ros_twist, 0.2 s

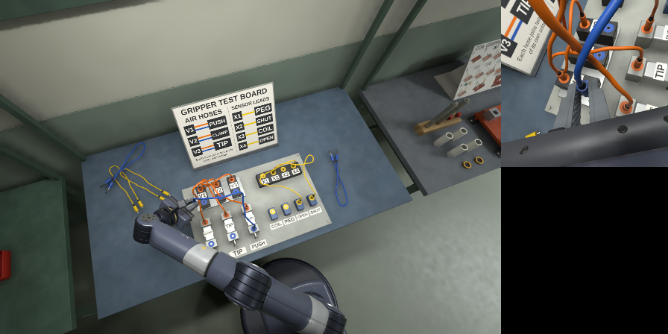R 580 293 173, 36 -59 -72, -85 -52 1, 13. Base. Camera 298 201 1086, 35 -16 -92, -34 -94 3

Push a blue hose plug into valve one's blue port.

twist: {linear: {x: 0.069, y: -0.086, z: -0.128}, angular: {x: -0.04, y: -0.03, z: -0.06}}
gripper: {position: 0.000}
cmd_vel: {linear: {x: 0.000, y: 0.000}, angular: {z: 0.00}}
